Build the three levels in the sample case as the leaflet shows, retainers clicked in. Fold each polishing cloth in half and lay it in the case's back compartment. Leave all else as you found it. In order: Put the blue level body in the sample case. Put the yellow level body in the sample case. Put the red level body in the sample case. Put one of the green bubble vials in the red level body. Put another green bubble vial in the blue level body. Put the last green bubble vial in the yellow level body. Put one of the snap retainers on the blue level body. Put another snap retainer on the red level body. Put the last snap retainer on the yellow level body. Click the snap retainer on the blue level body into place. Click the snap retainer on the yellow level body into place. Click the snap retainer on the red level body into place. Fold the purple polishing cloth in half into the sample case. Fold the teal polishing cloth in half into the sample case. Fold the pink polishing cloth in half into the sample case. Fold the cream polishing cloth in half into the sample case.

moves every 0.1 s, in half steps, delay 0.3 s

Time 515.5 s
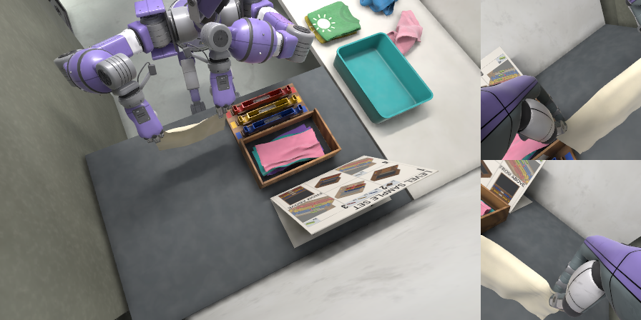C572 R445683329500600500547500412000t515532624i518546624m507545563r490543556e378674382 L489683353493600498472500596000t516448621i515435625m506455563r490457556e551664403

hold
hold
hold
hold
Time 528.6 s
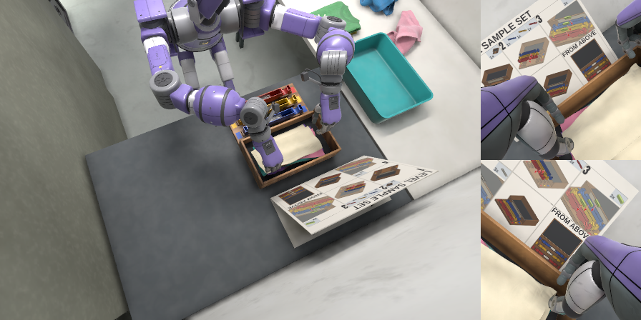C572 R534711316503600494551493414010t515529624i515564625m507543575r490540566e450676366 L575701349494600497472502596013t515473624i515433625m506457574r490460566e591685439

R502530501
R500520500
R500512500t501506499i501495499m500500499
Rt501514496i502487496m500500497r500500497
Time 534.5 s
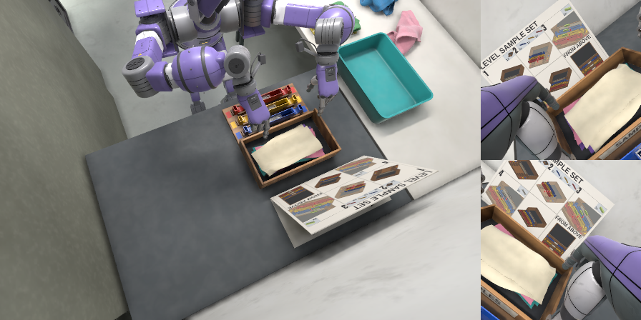C572 R520687345501600499552499415061t515496624i515599626m507544574r490540566e434662367 L570688368497600499472501596060t515504625i515402625m506457574r490460566e594680449

R465474546 L485474555
R475482533 L489482541
R485488520 L493486525
R493496510 L495494511503500499500
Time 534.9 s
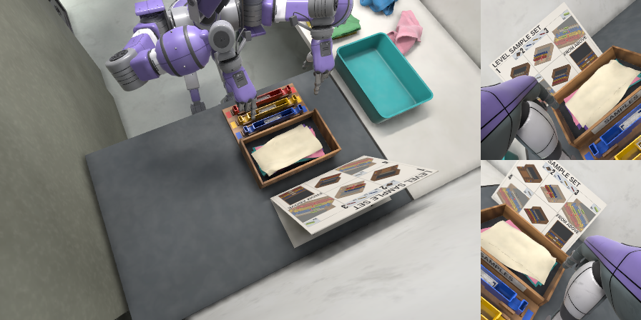C572 R509680358501600499553499415062t515494624i515599626m507544574r490540566e425656369 L566680384500600499471501596062t515506625i515401625m506457574r490460566e595677456

hold
R500500500 L500500500
hold
hold
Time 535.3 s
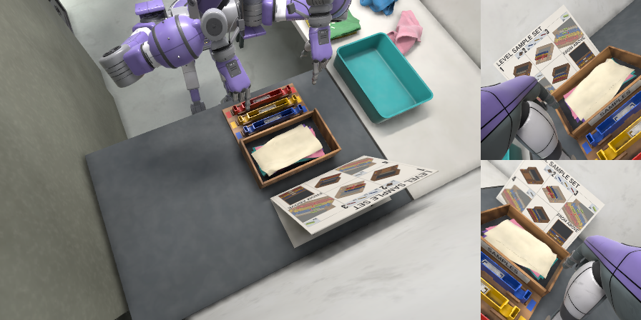C572 R506677363500600499553499415062t515494624i515599626m507544574r490540566e422655370 L565677390500600500471500596062t515506625i515401625m506457574r490460566e596676458

hold
hold
hold
hold
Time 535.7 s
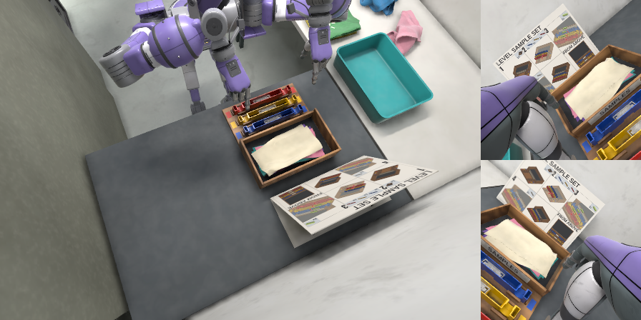C572 R506677363500600500553500416062t515494624i515599626m507544574r490540566e422655370 L565677390500600500471500596062t515506625i515401625m506457574r490460566e596676458

hold
hold
hold
hold
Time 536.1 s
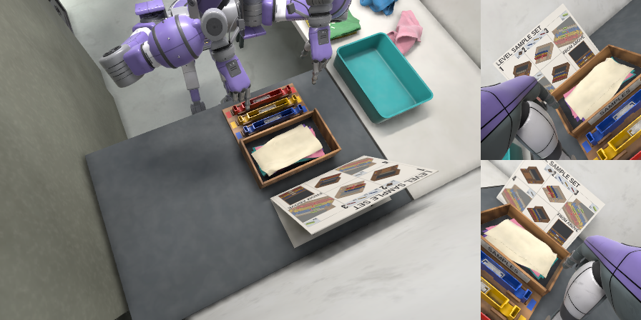C572 R506677363500600500553500416062t515494624i515599626m507544574r490540566e422655370 L565677390500600500471500596062t515506625i515401625m506457574r490460566e596676458

done
